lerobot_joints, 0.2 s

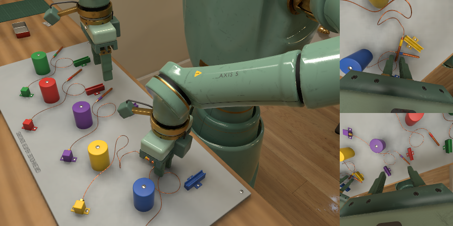R joints 102 20 -89 101 -125 112 55, 466 -41 117, -1 0 -100, -17 -99 0, 60. L joints -63 137 53 112 109 -69 -165, 471 211 16, 2 -4 -100, -94 -35 -1, 17. Torso joints 247. Camera 707 499 521, -47 -55 -69, -79 60 6
{"right_j1.pos": 102.4, "right_j2.pos": 20.0, "right_j3.pos": -88.5, "right_j4.pos": 101.4, "right_j5.pos": -125.0, "right_j6.pos": 112.0, "right_j7.pos": 54.7, "right_grip.pos": 55, "left_j1.pos": -62.9, "left_j2.pos": 137.0, "left_j3.pos": 53.0, "left_j4.pos": 112.3, "left_j5.pos": 109.5, "left_j6.pos": -68.9, "left_j7.pos": -165.0, "left_grip.pos": 15, "t1.pos": 247.2}

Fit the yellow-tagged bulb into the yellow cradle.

{"right_j1.pos": 102.4, "right_j2.pos": 20.0, "right_j3.pos": -88.5, "right_j4.pos": 101.4, "right_j5.pos": -125.0, "right_j6.pos": 112.0, "right_j7.pos": 54.7, "right_grip.pos": 55, "left_j1.pos": -63.0, "left_j2.pos": 138.3, "left_j3.pos": 52.4, "left_j4.pos": 111.7, "left_j5.pos": 109.3, "left_j6.pos": -69.6, "left_j7.pos": -164.0, "left_grip.pos": 15, "t1.pos": 247.2}
